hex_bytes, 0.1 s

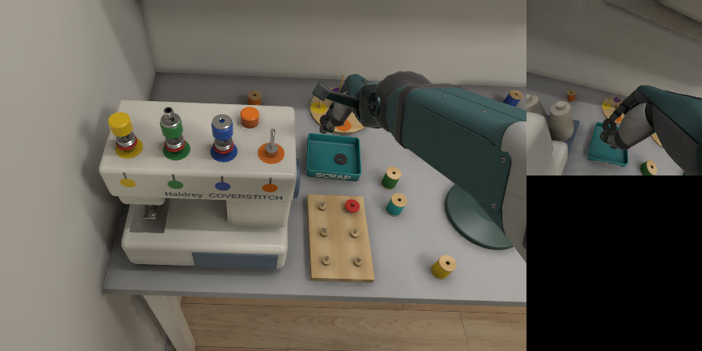R 136 533 497, -35 92 15, 35 -2 94, 13, tips 15 27 124, 15 64 125, 7 45 63. Base. Camera 687, 3 82 57, 100 -4 0

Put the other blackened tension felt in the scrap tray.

77585D8E87ED81782CFFF800800800800800800800800800800800800
